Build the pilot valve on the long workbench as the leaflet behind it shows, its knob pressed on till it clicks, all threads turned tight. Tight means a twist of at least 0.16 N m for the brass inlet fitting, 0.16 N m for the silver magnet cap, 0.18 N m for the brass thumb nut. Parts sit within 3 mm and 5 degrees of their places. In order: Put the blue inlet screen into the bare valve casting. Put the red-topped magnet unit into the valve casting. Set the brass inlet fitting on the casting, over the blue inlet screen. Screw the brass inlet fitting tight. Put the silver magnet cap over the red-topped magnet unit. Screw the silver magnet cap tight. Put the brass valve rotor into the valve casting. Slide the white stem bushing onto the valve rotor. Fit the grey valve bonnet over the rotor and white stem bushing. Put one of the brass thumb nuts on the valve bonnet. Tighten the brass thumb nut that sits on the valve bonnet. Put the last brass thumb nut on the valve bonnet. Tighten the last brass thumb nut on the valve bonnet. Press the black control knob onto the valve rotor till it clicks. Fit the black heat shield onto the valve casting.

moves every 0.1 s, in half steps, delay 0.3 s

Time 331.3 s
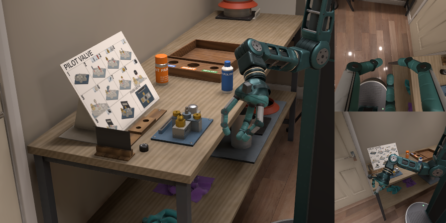C523 R545663574463584460438509578042t500471652i525515653m474515652e609629647

B500500514
R497500503 B504500504
B513500499
B526500498
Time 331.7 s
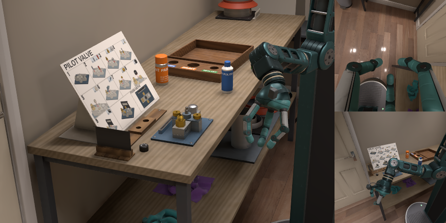C523 R557663564468584456429509570042t500471652i525515653m474515652e612629644

B538500499
B549500499
R496504491 B557500500
B564500500
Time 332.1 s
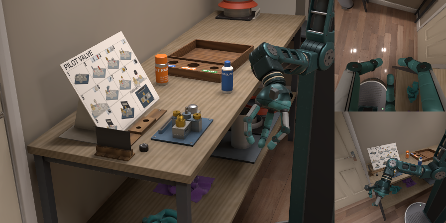C523 R556662561468584455428510569042t500471652i525515653m474515652e610629640

B568500500
B570500500
B569500500
B566500500
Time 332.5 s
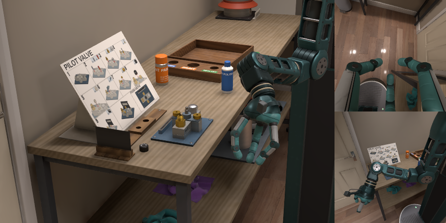C523 R546663543468584456429510569042t500471652i525515653m474515652e599629621

B560500500
B553500500
B543500500
B532500500
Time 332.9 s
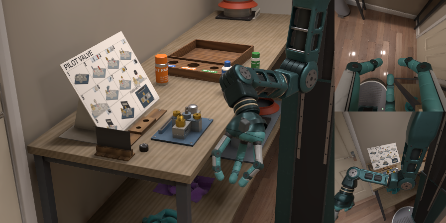C523 R532663519468584456429509569042t500471652i525515653m474515652e585629596

B519500500
B507500499
B500500494
B499500487
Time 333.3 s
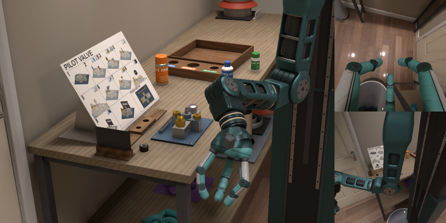C523 R522663500468584456429509569042t500471652i525515653m474515652e576629580

B500500477
R498502499 B500500468
B500500460
B500500452
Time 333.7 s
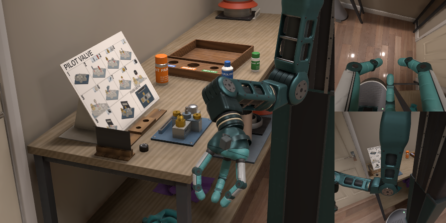C523 R519662500468584456430509570042t500471652i525515653m474515652e575629578

R499498503 B501500445
B500500438
B500500432
B500500426
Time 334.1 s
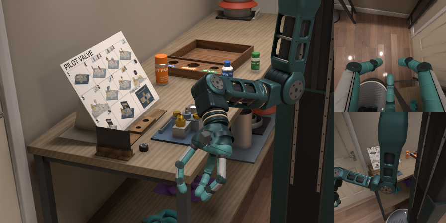C523 R508663507463584460438509578042t500471652i525515653m474515652e573629581

B500500422
B500500419
R499500503 B500500415
B500500412
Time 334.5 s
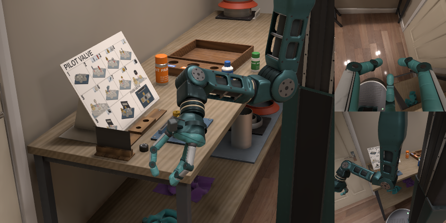C523 R492662526456584468453509588042t500471652i525515653m474515652e569629585

R501500502500502500500 B500500411
R500500500 B500500411
B500500412
B500500413
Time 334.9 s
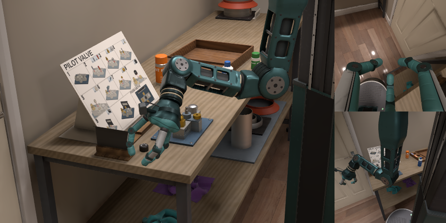C523 R476663552450584479475509596042t500471652i525515653m474515652e565629591

B500500416
B500500419
B500500424
R501500498 B500500429
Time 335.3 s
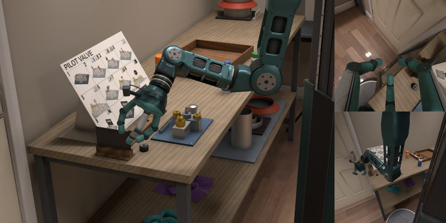C523 R467663583446584492501510600042t500471652i525515653m474515652e563629599

B500500434
B500500440
B500500448
B500500456
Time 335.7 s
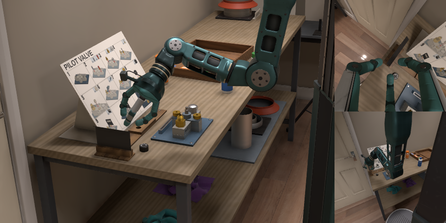C523 R466663611446584504523510597042t500471652i525515653m474515652e563629605

B500500463
R498500498 B500500471
B500500480
R500500498500498500500 B500500490
